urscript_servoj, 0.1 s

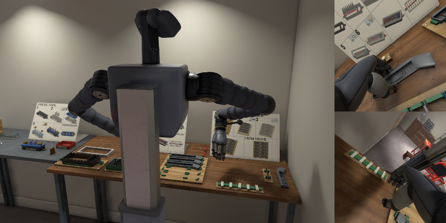R joints 62 49 -91 92 96 -96 -137, 379 -280 120, 0 0 -100, -100 -1 0, 45, tips 15 17 124, 21 77 125, 4 76 125, -13 77 122, -27 79 109. L joints 48 52 -99 100 5 -47 92, 466 246 15, 0 0 -100, -100 1 0, 32, tips 16 -23 124, 21 -70 125, 4 -70 125, -13 -69 122, -28 -66 109. Torso joints 841. Base. Camera -929 -317 705, 94 24 -25, 25 -97 -2
servoj([1.0872, 0.8550, -1.5941, 1.6095, 1.6745, -1.6721, -2.3939]) # right
rq_move(136) # right
set_thumb([0.015, 0.017, 0.124]) # right
set_index([0.021, 0.077, 0.125]) # right
set_middle([0.004, 0.076, 0.125]) # right
set_ring([-0.013, 0.077, 0.122]) # right
set_little([-0.027, 0.079, 0.109]) # right
servoj([0.8347, 0.9151, -1.7262, 1.7428, 0.0850, -0.8132, 1.6027]) # left
rq_move(171) # left
set_thumb([0.016, -0.023, 0.124]) # left
set_index([0.021, -0.070, 0.125]) # left
set_middle([0.004, -0.070, 0.125]) # left
set_ring([-0.013, -0.069, 0.122]) # left
set_little([-0.028, -0.066, 0.109]) # left
set_torso([0.841])
set_base([0.000, 0.000, 0.0000])

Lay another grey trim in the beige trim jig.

servoj([1.0872, 0.8556, -1.5941, 1.6104, 1.6744, -1.6718, -2.3936]) # right
rq_move(137) # right
set_thumb([0.014, 0.016, 0.124]) # right
set_index([0.021, 0.076, 0.125]) # right
set_ring([-0.012, 0.077, 0.122]) # right
servoj([0.8437, 0.9269, -1.7235, 1.7650, 0.0961, -0.8233, 1.5930]) # left
rq_move(211) # left
set_thumb([0.016, -0.039, 0.120]) # left
set_index([0.021, -0.060, 0.123]) # left
set_middle([0.004, -0.064, 0.124]) # left
set_ring([-0.013, -0.066, 0.121]) # left
set_base([0.000, 0.000, -0.0004])
